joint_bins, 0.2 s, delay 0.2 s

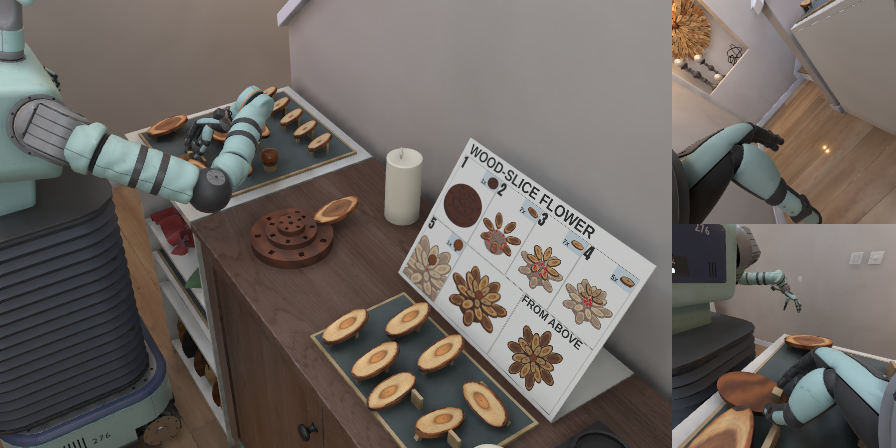R joints 61 42 -43 92 -102 115 118, 399 -91 852, -67 -6 -74, -9 100 0, 14, tips 13 19 104, 13 56 105, 5 36 62. L joints -52 31 53 134 101 -68 -4, 179 491 808, 0 0 -100, -100 0 0, 81, tips 13 10 103, 18 -89 104, 3 -90 105. Torso joints 164. Base. Camera -77 -1558 1816, 40 67 -62, 85 -52 -1

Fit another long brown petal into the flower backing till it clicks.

128 128 128 128 128 128 128 30 127 126 129 128 131 129 128 128 128 128 128 128 128 128 128 128 255 128 128 128 128 128 128 128 128 128 128 128 128 128
